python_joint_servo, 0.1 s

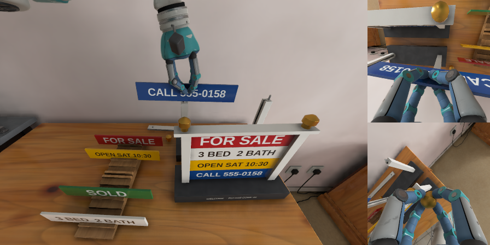R joints 60 53 -54 124 57 -88 -128, 456 -177 335, 44 11 -89, -81 -38 -44, 21, tips 0 -17 123, 17 0 123, 0 18 123, -17 0 123. L joints 64 52 -61 107 82 -81 48, 447 170 293, 6 -20 -98, -95 29 -11, 5, tips 0 9 122, 9 0 123, 0 -9 123, -10 0 122. Torso joints 580. Base. Head 26 37. Camera 154 38 428, 72 35 -60, 44 -90 0
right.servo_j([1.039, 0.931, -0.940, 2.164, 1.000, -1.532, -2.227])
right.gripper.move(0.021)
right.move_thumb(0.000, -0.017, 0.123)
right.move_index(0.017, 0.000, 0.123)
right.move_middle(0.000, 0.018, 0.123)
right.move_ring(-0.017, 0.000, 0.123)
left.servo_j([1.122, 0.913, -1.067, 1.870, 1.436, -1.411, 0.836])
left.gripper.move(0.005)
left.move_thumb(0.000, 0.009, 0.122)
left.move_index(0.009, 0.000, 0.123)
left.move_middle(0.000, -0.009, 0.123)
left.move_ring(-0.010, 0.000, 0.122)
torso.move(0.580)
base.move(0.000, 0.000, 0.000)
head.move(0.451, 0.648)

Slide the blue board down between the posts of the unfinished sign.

right.servo_j([1.039, 0.932, -0.939, 2.164, 1.000, -1.532, -2.227])
right.gripper.move(0.006)
right.move_thumb(0.000, -0.007, 0.118)
right.move_index(0.001, -0.003, 0.115)
right.move_middle(-0.001, 0.001, 0.114)
right.move_ring(-0.002, -0.003, 0.116)
left.servo_j([1.220, 0.779, -1.075, 1.706, 1.429, -1.451, 0.831])
left.gripper.move(0.000)
left.move_thumb(0.000, -0.004, 0.114)
left.move_index(-0.015, 0.000, 0.106)
left.move_middle(0.000, 0.015, 0.106)
left.move_ring(0.011, 0.000, 0.108)
head.move(0.450, 0.648)
